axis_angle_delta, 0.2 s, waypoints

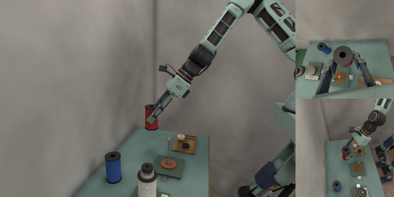R 583 158 186, 58 16 -80, 28 -96 1, 52. Camera 388 787 437, 31 -91 -27, -95 -32 0

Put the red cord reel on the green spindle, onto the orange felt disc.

position: -4.2 2.4 2.3; rotation: 0.21 0.15 0.97 1.1; gripper: 4.0
